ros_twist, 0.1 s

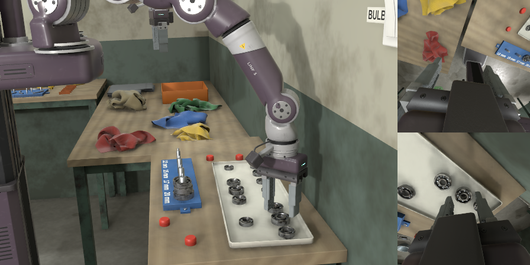R 478 -432 40, 0 0 -100, 58 -81 0, 50. L 361 248 333, 0 1 -100, 0 -100 -1, 94. Base. Camera 82 -1241 473, 25 93 -28, 96 -27 -4

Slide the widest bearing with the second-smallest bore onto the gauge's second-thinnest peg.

right_twist: {linear: {x: -0.002, y: 0.012, z: -0.060}, angular: {x: 0.00, y: 0.00, z: 0.00}}
right_gripper: {position: 0.050}
left_twist: {linear: {x: 0.000, y: 0.000, z: 0.000}, angular: {x: 0.00, y: 0.00, z: 0.00}}
left_gripper: {position: 0.094}
cmd_vel: {linear: {x: 0.000, y: 0.000}, angular: {z: 0.00}}
